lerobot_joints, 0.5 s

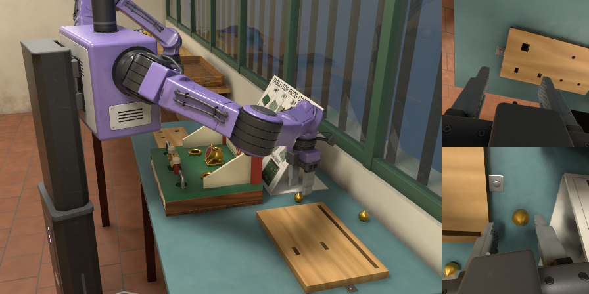R joints 59 66 105 102 -76 -96 -113, 478 -330 57, 0 -1 -100, 3 100 -1, 52. L joints 165 49 -6 123 -47 -60 31, 401 370 171, 0 0 -100, -20 -98 0, 69. Torso joints 787. Base. Camera -299 -1202 653, 47 80 -38, 86 -50 0
{"right_j1.pos": 58.5, "right_j2.pos": 65.7, "right_j3.pos": 105.4, "right_j4.pos": 102.2, "right_j5.pos": -76.5, "right_j6.pos": -95.7, "right_j7.pos": -113.2, "right_grip.pos": 55, "left_j1.pos": 165.2, "left_j2.pos": 49.3, "left_j3.pos": -6.0, "left_j4.pos": 122.6, "left_j5.pos": -47.0, "left_j6.pos": -60.5, "left_j7.pos": 31.4, "left_grip.pos": 73, "t1.pos": 787.4, "forward.pos": 0.0, "left.pos": 0.0, "turn_left.pos": 0.0}

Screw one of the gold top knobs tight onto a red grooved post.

{"right_j1.pos": 56.0, "right_j2.pos": 63.4, "right_j3.pos": 102.7, "right_j4.pos": 98.5, "right_j5.pos": -81.5, "right_j6.pos": -88.9, "right_j7.pos": -113.2, "right_grip.pos": 55, "left_j1.pos": 165.3, "left_j2.pos": 49.3, "left_j3.pos": -6.0, "left_j4.pos": 122.6, "left_j5.pos": -47.0, "left_j6.pos": -60.5, "left_j7.pos": 31.3, "left_grip.pos": 73, "t1.pos": 787.4, "forward.pos": -0.1, "left.pos": 0.0, "turn_left.pos": 0.0}
